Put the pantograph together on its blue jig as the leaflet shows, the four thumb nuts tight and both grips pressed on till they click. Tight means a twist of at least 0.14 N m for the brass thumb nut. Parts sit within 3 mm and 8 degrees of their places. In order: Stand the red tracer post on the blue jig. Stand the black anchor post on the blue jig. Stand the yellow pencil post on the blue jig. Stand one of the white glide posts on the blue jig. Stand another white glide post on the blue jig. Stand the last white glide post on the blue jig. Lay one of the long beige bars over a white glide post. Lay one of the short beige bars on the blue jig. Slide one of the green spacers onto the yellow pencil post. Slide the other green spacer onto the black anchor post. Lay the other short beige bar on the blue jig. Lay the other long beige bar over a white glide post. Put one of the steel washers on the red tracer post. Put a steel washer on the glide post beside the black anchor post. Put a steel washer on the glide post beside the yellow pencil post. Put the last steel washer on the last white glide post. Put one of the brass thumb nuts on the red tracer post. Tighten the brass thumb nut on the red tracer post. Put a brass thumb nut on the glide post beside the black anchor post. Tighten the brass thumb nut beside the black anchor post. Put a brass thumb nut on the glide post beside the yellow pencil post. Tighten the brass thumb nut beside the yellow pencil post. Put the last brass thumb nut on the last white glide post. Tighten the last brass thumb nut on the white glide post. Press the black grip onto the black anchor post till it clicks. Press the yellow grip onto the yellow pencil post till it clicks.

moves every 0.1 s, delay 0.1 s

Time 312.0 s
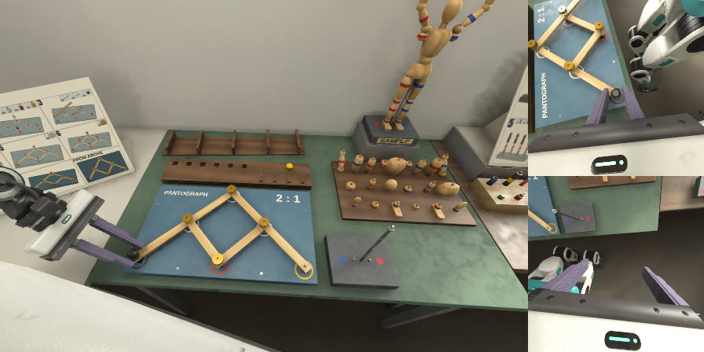C550 R598571256500600500596500473128e635533198 L427630296554584490483500401033e366526249 E516550

L500497500
L500489501
L502480502500499500500
L513476510500497500500
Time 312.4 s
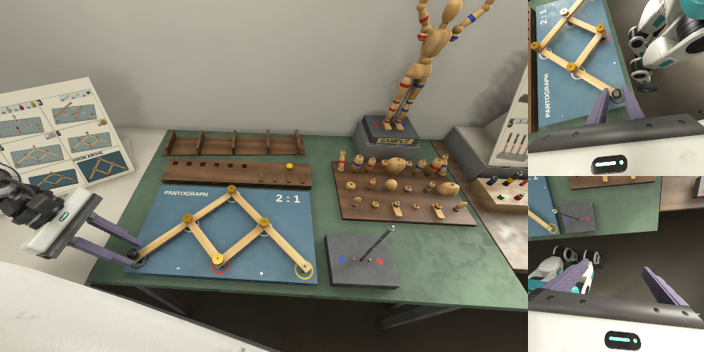C550 R598571256500600500596500473128e635533198 L427627296554584491483500401033e366525248 E516550

L525477520500495500500
L536483527500493500500
L540488531500492500500
L542491532500492500500
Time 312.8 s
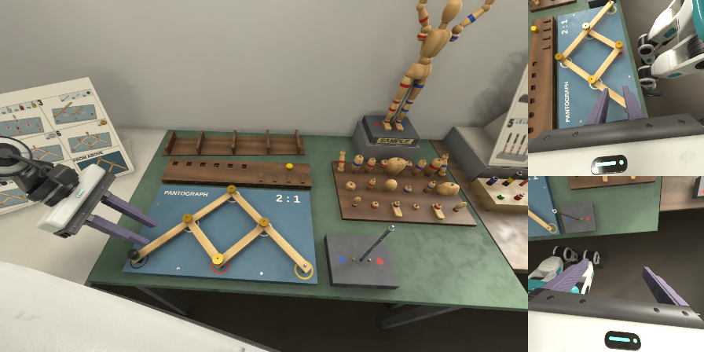C550 R598571256500600500596500473128e635533198 L439618305554584496492500400033e366526251 E516550

L543493533500492499500
L543495533500492499500
L543496534501492500500
L543497533501492500500
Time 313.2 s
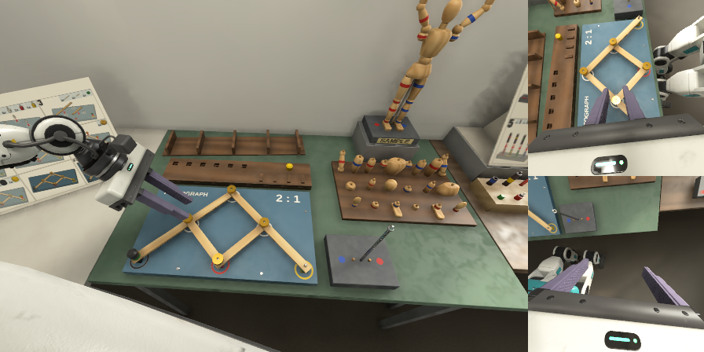C550 R598571256500600500596500473128e635533198 L458615320554584501503499400033e369538266 E516550

L543498534501492500500
L542499533500492500500e525521538
L542500533500492499500
L542501533501492500500
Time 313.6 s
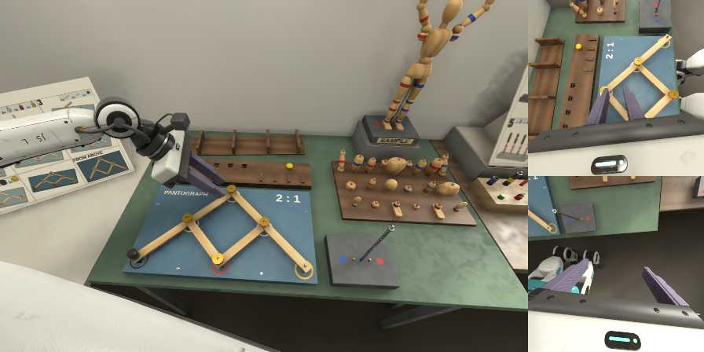C550 R595569257500600500596500472128e631532198 L474613337554584507514499401033e376548287 E516550

L542502533501492500500
L542503533501492500500
L542505533500492500500
L542506533501492500500
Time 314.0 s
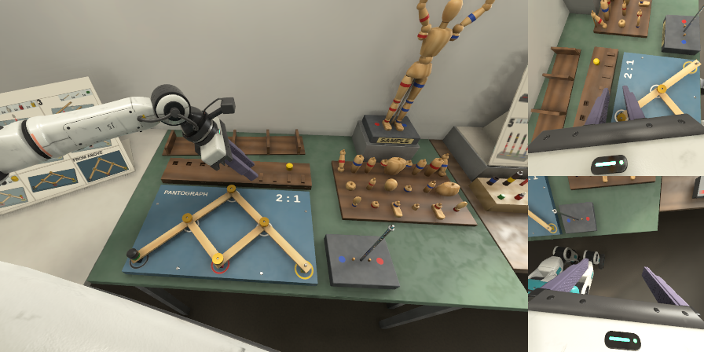C550 R595569257500600500596500472128e631531199 L493614352552584513525500403033e392556302 E516550

L541508533501492500500
L541510533501492500500
L539514532501492500500
L532518527501493500500
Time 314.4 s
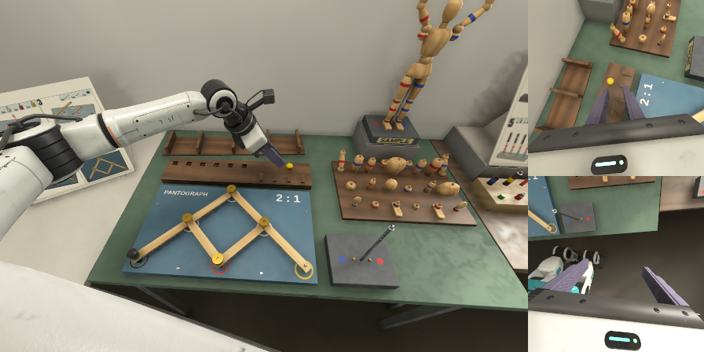C550 R595569257500600500596500472128e631531199 L512618366550584519536499407033e412560312 E516550

L523520520501494500500
L512519511
L503517504501498499500
L498511501
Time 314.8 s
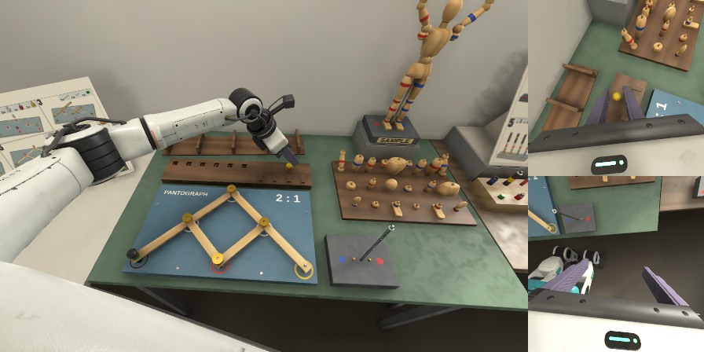C550 R595569257500600500596500472128e631531199 L521625373549584523543500410033e427563315 E516550

L498505500
hold
hold
hold
L500511500
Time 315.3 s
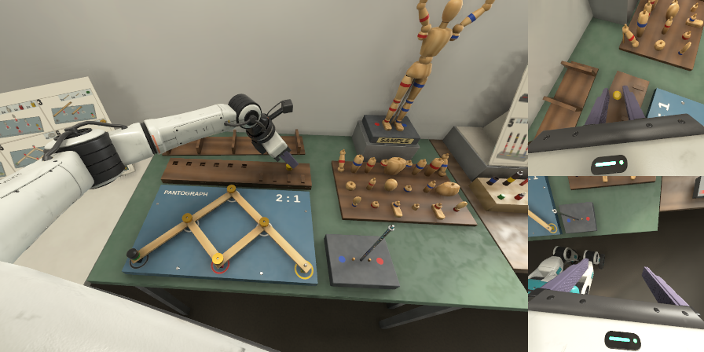C550 R595569257500600500596500472128e631531199 L521628373549584524543500410033e426564314 E516550

L500519499
L500515499
L500506500
L500502501
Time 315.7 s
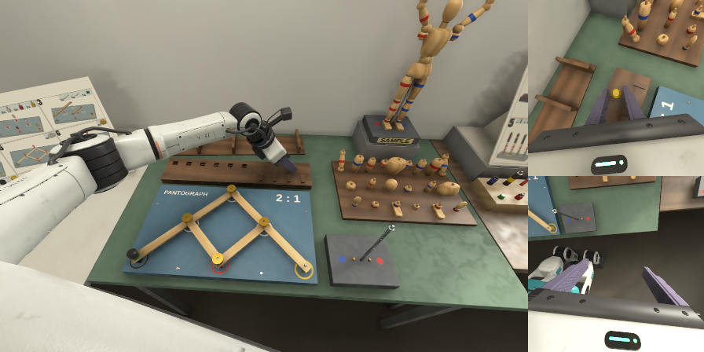C550 R595569257500600500596500472128e631531198 L521633373549584524543500410033e427567313 E516550

hold
L500500500
L500500500500500500467
hold
hold
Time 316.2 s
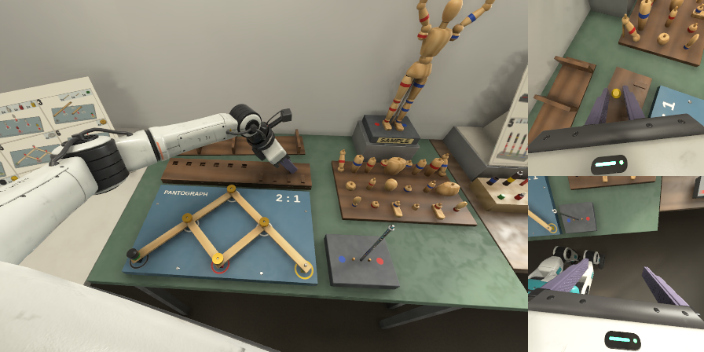C550 R595569257500600500596500472128e631531199 L521634373549584524543500410033e427567313 E516550

hold
hold
hold
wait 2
L500489500
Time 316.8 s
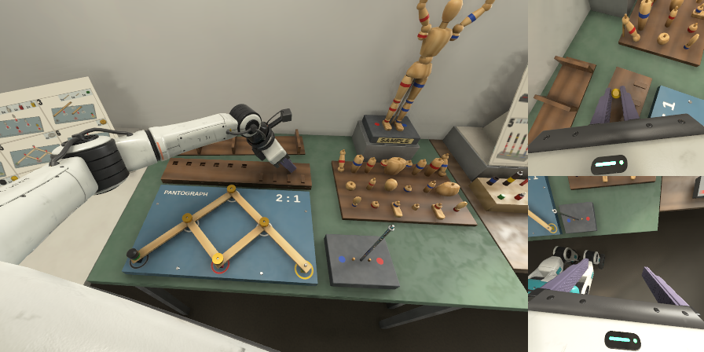C550 R595569257500600500596500472128e631531199 L521634373549584524543500410021e427567313 E516550

L500478499
L500469494500502501500
L501465485500504501500
L501469470499505500500
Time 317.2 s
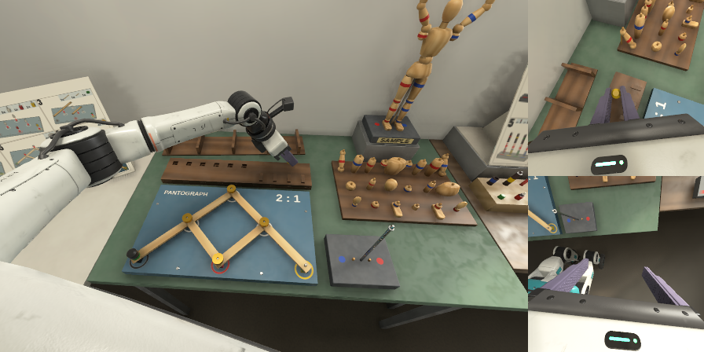C550 R595569257500600500596500472128e631531199 L521623371549584523542501409021e425564314 E516550

L502478456499507500500
L502486449500508500500
L502491447499508500500e483496496
L502495445499508500500
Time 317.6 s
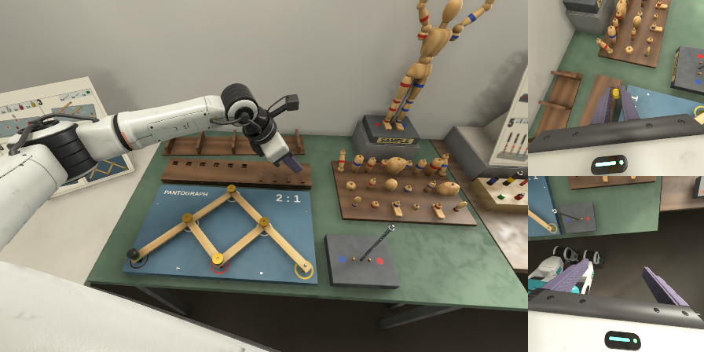C550 R595569257500600500596500472128e631532199 L521614352551584519533501405021e417560314 E516550

L502497445499508500500
L502500445499508500500
L502500446499508500500
L502502446499508500500
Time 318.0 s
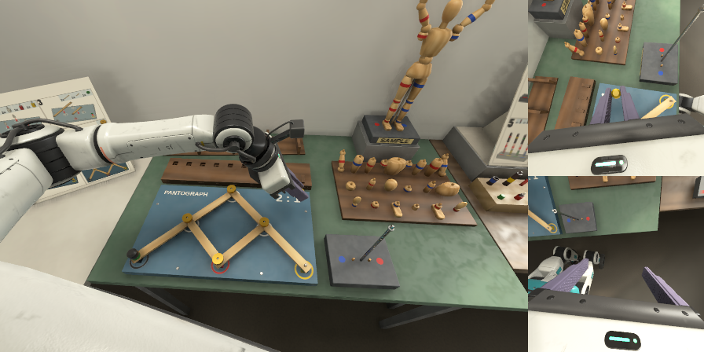C550 R595569257500600500596500472128e631532199 L522612328553584512521501402021e412561312 E516550

L502504446499508500500
L502507446499508500500
L502510447499508501500e506509499
L502514456500506500500e506510498
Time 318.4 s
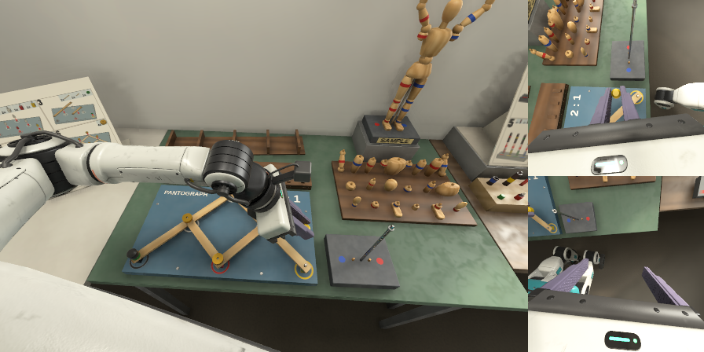C550 R595569257500600500596500472128e631532199 L523615301554584505508500400021e412565310 E516550

L501518468500505500500
L501518482499504500500
L500515494
L500509500
